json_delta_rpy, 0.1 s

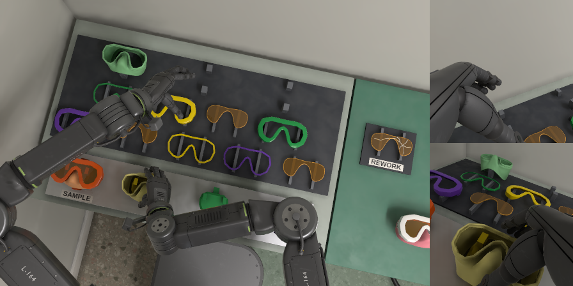R 364 238 69, -1 46 -89, 100 3 0, 81, tips 12 -9 104, 18 87 105, 3 88 106, -10 88 102, -23 85 88. L 594 169 237, 7 -58 -81, -99 4 -11, 81, tips 13 11 103, 17 -88 105, 4 -90 105, -10 -90 102, -23 -88 86. Base. Camera 367 61 1146, 14 2 -99, 21 -98 1

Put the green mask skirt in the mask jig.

{"right": {"position": {"x": 0.1, "y": -0.1, "z": 1.1}}}
